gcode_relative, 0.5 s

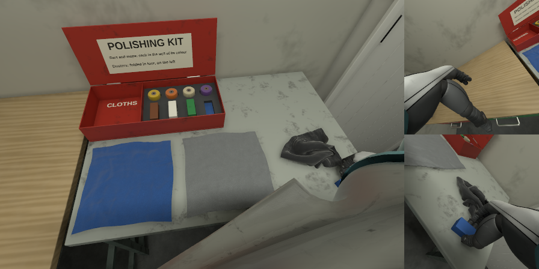R 85 -527 847, -9 1 -100, 98 -17 -9, 24, tips 15 27 125, 21 65 126, 4 66 125. L 334 459 1198, 0 0 -100, -100 0 0, 96, tips 15 12 123, 21 -106 124, 4 -106 125. Base. Head -31 54. Camera 117 -38 1391, 50 -30 -81, -52 -85 0

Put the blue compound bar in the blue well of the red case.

T1 G91 G1 X-0.1 Y0.1 Z10.4 A0.0 B0.0 C0.0 S8.8
T1 M100 (thumb) -0.8 1.0 -0.4
T1 M100 (index) 0.0 -2.4 -0.4
T1 M100 (middle) -0.2 -1.1 0.2
